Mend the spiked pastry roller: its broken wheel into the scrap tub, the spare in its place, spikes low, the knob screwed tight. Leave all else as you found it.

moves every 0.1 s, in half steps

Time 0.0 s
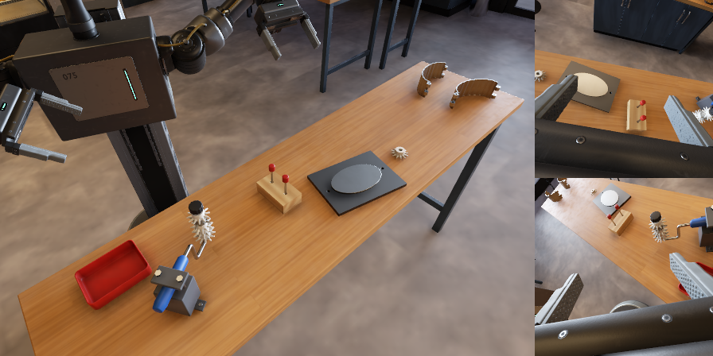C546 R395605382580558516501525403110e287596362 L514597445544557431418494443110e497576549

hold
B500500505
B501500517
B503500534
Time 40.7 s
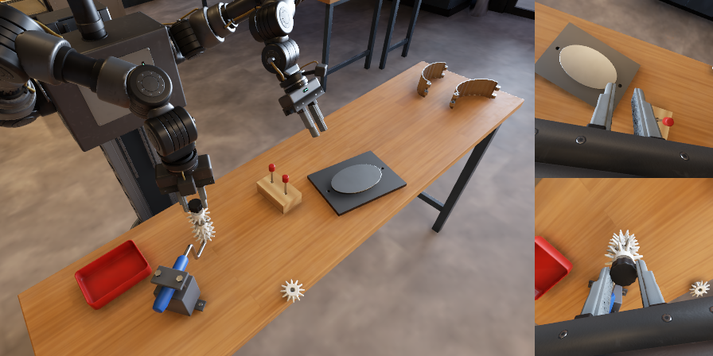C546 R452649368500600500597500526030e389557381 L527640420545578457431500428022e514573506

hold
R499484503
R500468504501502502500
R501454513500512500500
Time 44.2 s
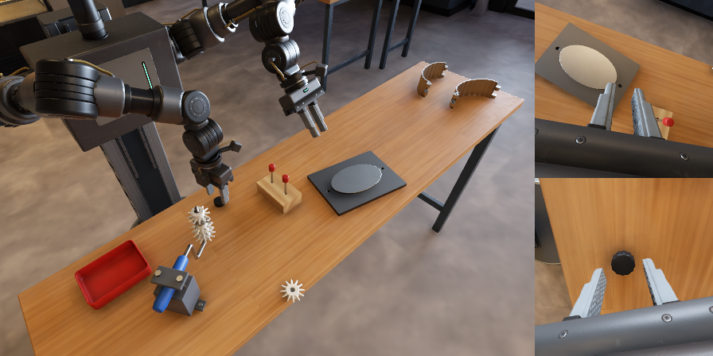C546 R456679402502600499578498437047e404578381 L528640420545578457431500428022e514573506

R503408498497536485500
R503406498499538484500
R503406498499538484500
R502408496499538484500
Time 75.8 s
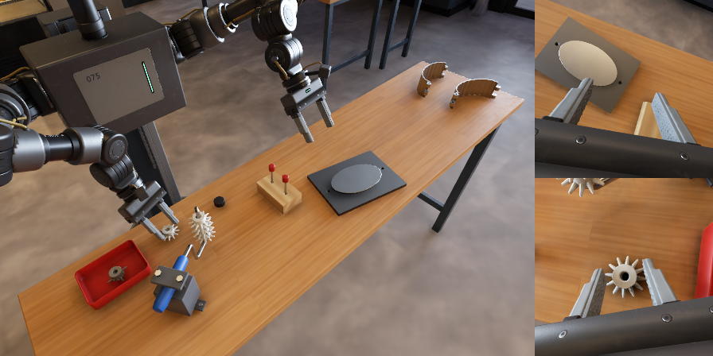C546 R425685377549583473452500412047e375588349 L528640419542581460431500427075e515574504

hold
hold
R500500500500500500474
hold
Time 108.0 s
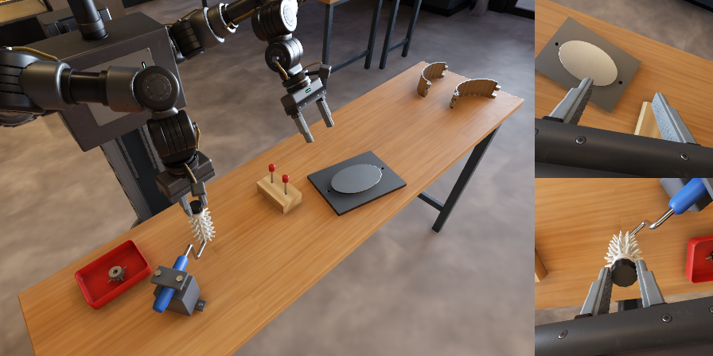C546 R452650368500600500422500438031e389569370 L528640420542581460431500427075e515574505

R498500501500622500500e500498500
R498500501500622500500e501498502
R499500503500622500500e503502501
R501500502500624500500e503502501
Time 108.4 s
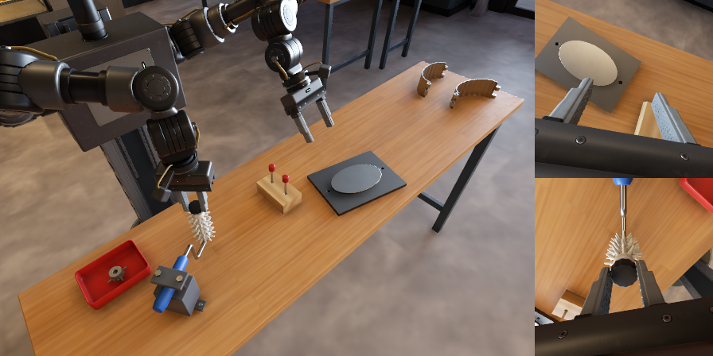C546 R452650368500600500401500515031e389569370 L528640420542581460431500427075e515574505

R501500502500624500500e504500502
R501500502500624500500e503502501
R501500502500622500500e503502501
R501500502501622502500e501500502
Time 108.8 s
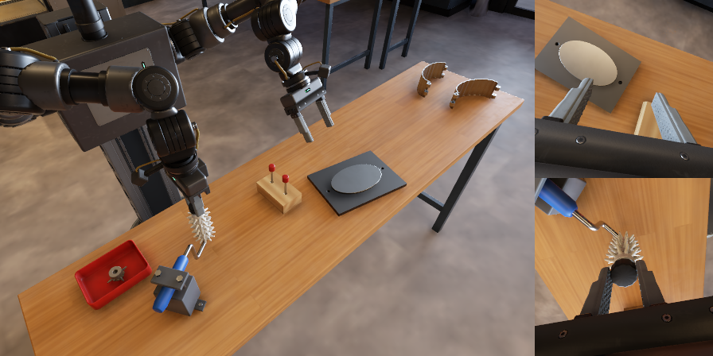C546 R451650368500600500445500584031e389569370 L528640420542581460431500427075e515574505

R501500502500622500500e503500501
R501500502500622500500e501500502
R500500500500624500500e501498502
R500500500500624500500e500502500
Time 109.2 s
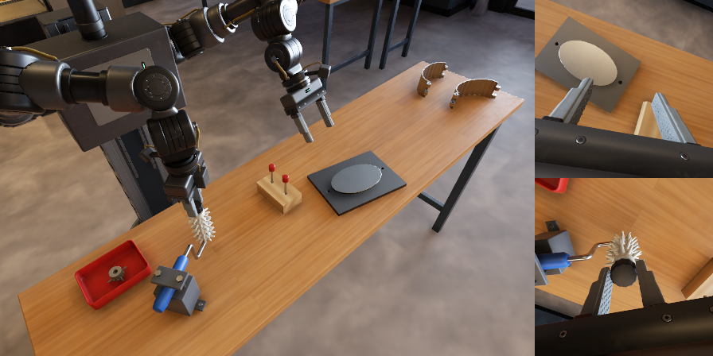C546 R451650368500600500525500597031e390569370 L528640420542581460431500427075e515574505

R502500499500614500500
R502500499500576500500
hold
hold
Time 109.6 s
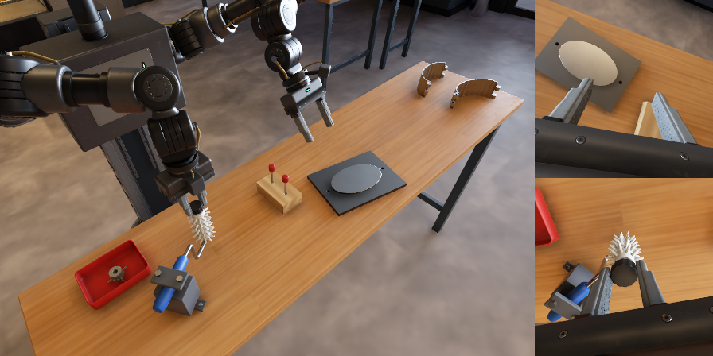C546 R451650368500600500572500570031e390571369 L528640420542581460431500427075e514574505

R502500499500500500500
hold
R502500499500476500510
R502500499500434500500e497484509
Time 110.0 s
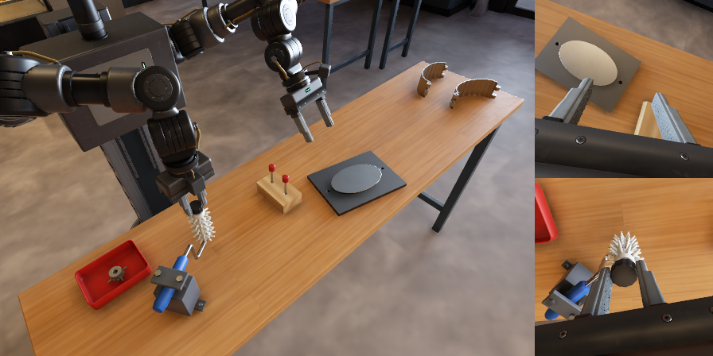C546 R451650368500600500565500576033e390571369 L528640420542581460431500427075e515574505

R502500499500400500500
R500500500500386500500
R498500501500382500500e496474517
R498498501502382499500
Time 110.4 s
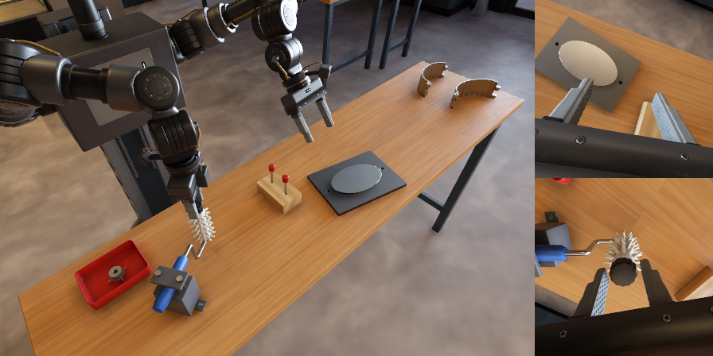C546 R452651368500600500494500600041e390566372 L528640420542581460431500427075e515574505

R498498501500386500500
R500500500500384500500
R500500500500384500500
R500500500500384500500e499492506
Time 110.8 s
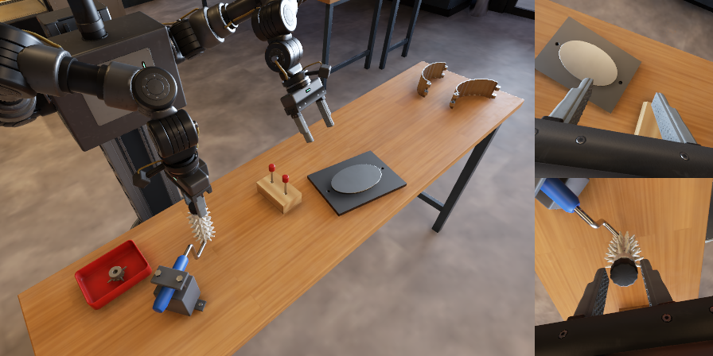C546 R452651368500600500432500573041e389562376 L528640420542581460431500427075e515574505

R500500500500386500500
R499500498500386500500e500500500
R499500498500384500500e499502498
R500500500502386499500e498504497
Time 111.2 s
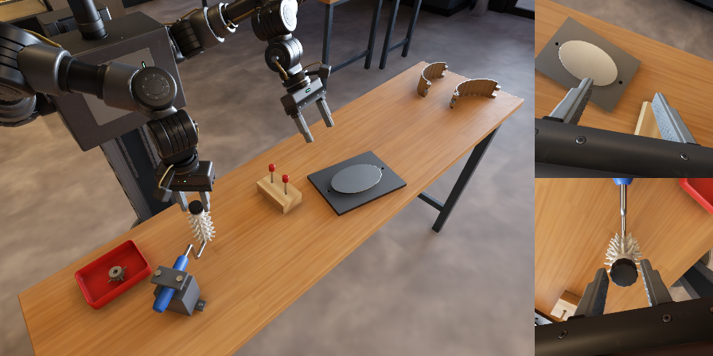C546 R452651368500600500400500494041e389562376 L528640420542581460431500427075e515574505

R500500500500384500500e500500500
R500498500500384500500e500500500
R500498500500384500500e499500498
R500500500500384500500
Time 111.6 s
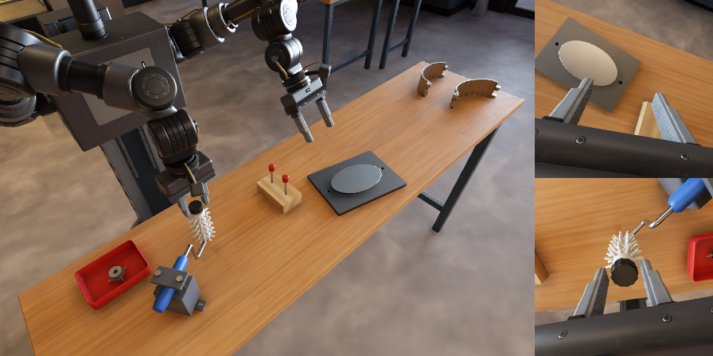C546 R452651368500600500434500425041e389562376 L528640420542581460431500427075e515574505

R500500500500386500500e498498501
R498500501500384500500e499502498
R498500501500384500500e498504494
R500500500500386500500e498498501
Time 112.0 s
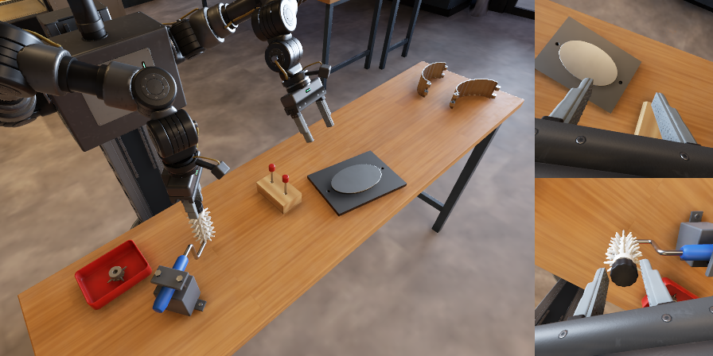C546 R452651368500600500505500400041e389562376 L528640420542581460431500427075e515574505

R500500500500384500500e500500500
R500500500500384500500e499502498
R500498500500384500500
R499498498500386500500e499496503
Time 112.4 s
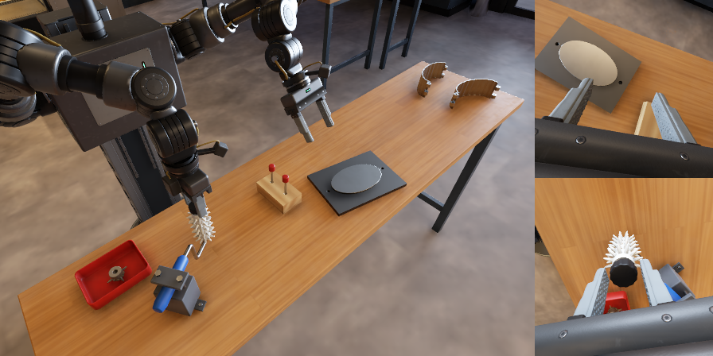C546 R452651368500600500574500433041e389561376 L528640420542581460431500427075e515574505

R498498501500430500479
R500500500502510499500
R500500500500580500500
R500502500501608502500
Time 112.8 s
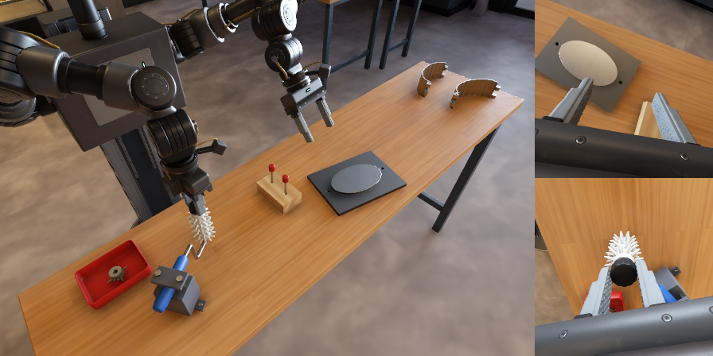C546 R452650368500600500566500425031e389563375 L528640420542581460431500427075e515574505

R500502500500612500500
R500502500500612500500
R500502500500612500500
R500502500500612500500
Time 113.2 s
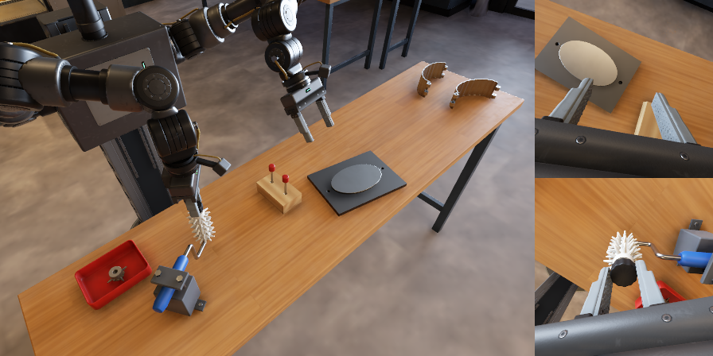C546 R452650368500600500496500400030e389567371 L528640420542581460431500427075e515574505

R500502500500612500500e502512492
R500502500500610500500e500500500
R500502500500612500500e500500500
R500502500500610500500e500500500
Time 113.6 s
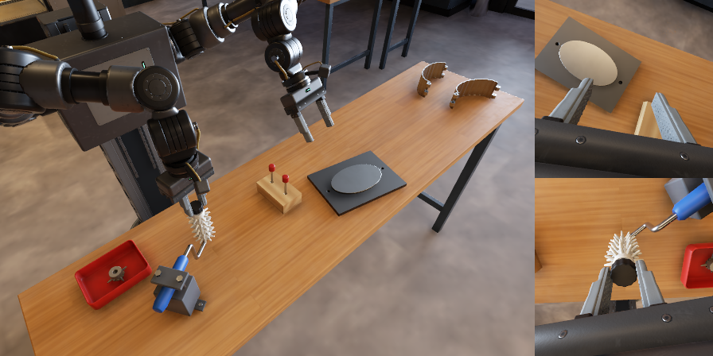C546 R452650368500600500429500430030e390569370 L528640420542581460431500427075e515574505

R500502500500610500500e500500500
R500502500500610500500e500502500
R500502500500612500500e500502500
R500502500500612500500e499502498
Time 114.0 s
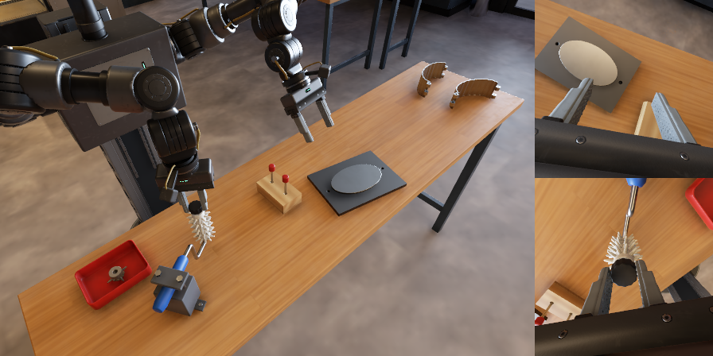C546 R452651368500600500400500497030e390569370 L528640420542581460431500427075e515574505

R500502500500610500500e500500500
R500502500500610500500e502502499
R500502500500612500500e502502499
R500502500500612500500e500500500
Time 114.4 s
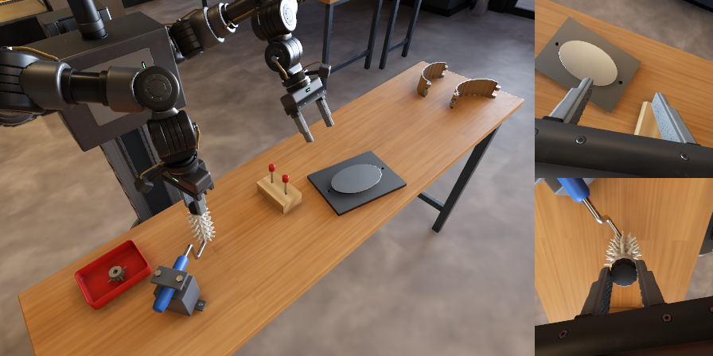C546 R451651368500600500425500566030e390569370 L528640420542581460431500427075e515574505

R500502500500600500500
R500502500500580500500e502502499
R500502500500564500500e501498502
R500502500500558500500
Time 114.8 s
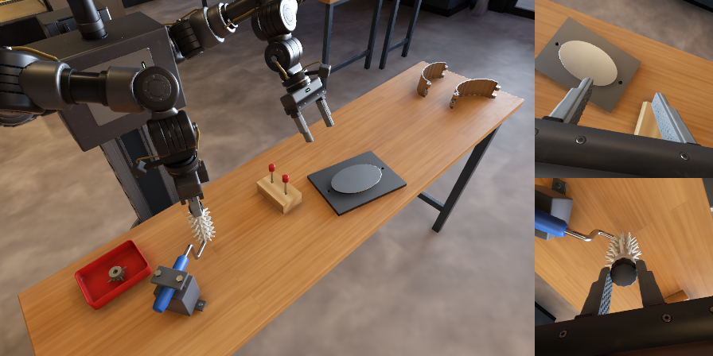C546 R451651368500600500469500595030e390569370 L528640420542581460431500427075e515574505

R500502500500550500500
R500500500500490500500
hold
hold
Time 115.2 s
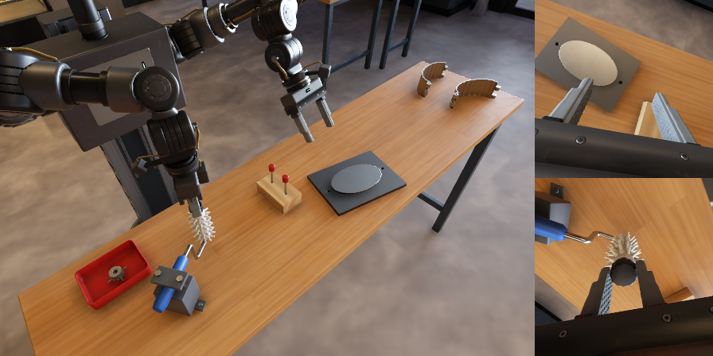C546 R451651368500600500470500595030e389569370 L528640420542581460431500427075e515574505

hold
hold
R500500500500516500500
R500500500500536500500e501498502
R500500500500552500500e499494503
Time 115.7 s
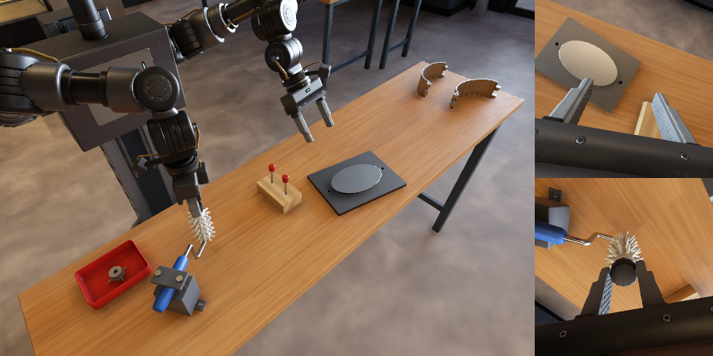C546 R451651368500600500479500598030e390569370 L528640420542581460431500427075e515574505

R500500500500552500500
R500500500500538500500
hold
hold
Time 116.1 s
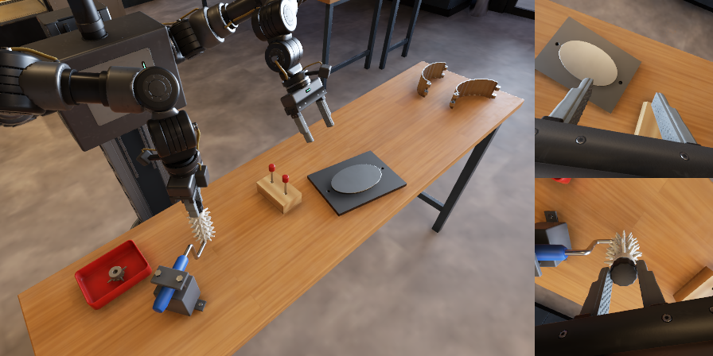C546 R452651368500600500503500600031e390569370 L528640420542581460431500427075e515574505

hold
R500500500500502500516
hold
hold
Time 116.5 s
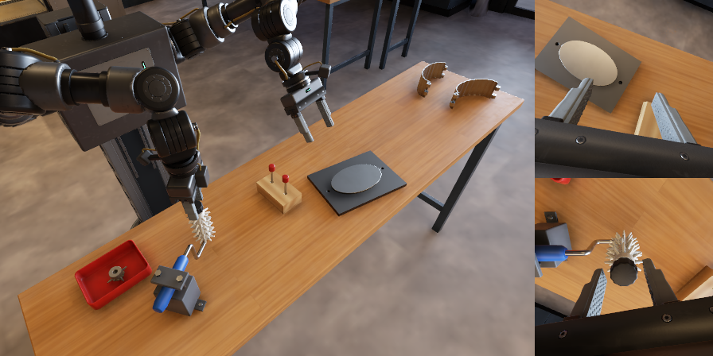C546 R452651368500600500504500600047e390569370 L528640420542581460431500427075e515574505

hold
R498490501
R498476501
R500460500498494497500
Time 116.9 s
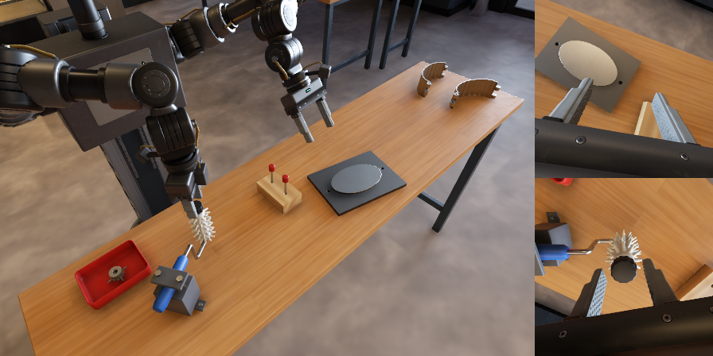C546 R452648368500600500504500600047e389568370 L528640420542581460431500427075e515574505

R502454499494484490500
R500450500490474485533
R494452502488468481500
R484456505488468481500
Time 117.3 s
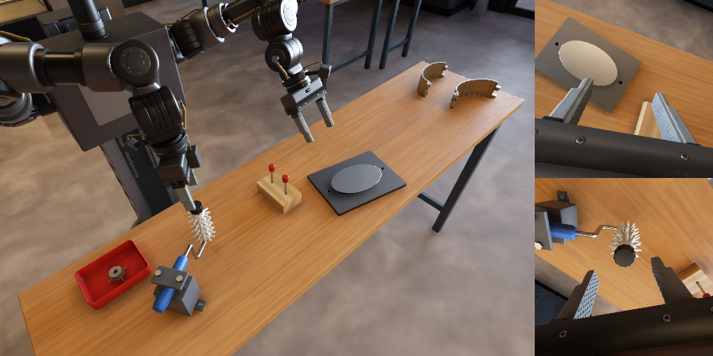C546 R451639368511599494486507599074e383562370 L528640420542581460431500427075e515574505

R474464512485468481500e433462481
R468470516484468482500
R462472519484468482500
R461472520483468485500
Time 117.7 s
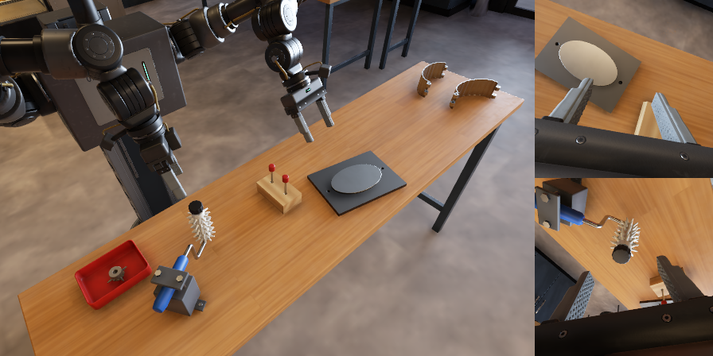C546 R445633371525596488467520592080e369555366 L528640420542581460431500427075e515574505

R460474519481468486500
R460472519481468486500
R458472520481470486500
R460476519480472487500
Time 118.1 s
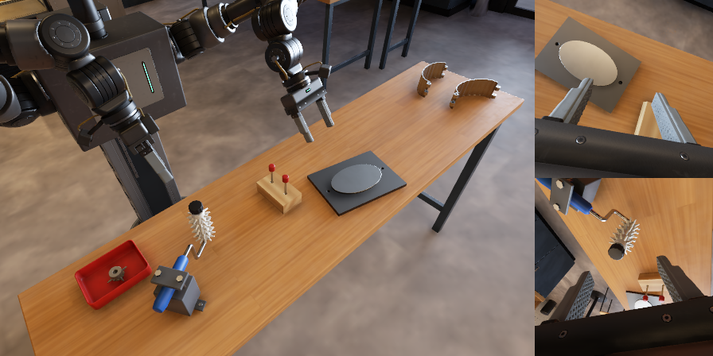C546 R437627375538591482452536580080e357551363 L528640420542581460431500427075e515574505

R464480518478472488500
R475492513479476490500
R487506506483480492500e481496500
R498512501490488495500
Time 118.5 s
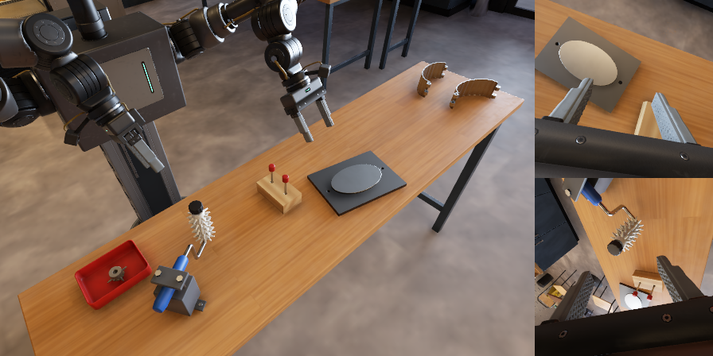C546 R432626377547585477443549566080e350548363 L528640420542581460431500427075e515574505

R502508499
hold
hold
hold
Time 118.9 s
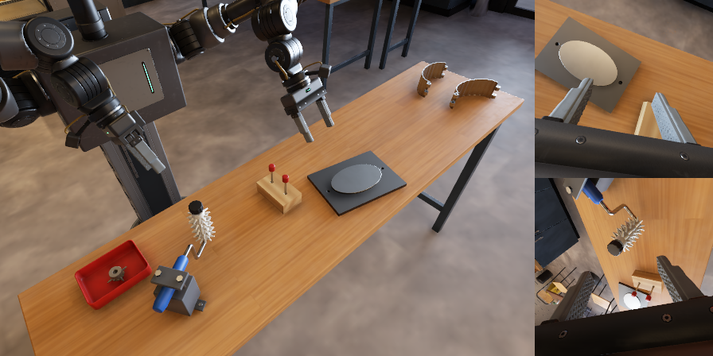C546 R433627377548585476443550565080e350549363 L528640420542581460431500427075e515574505

hold
hold
hold
hold
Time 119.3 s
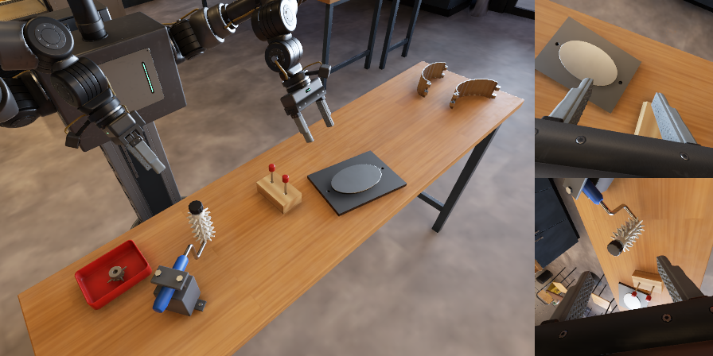C546 R433627377548585476443550565080e350549363 L528640420542581460431500427075e515574505

done
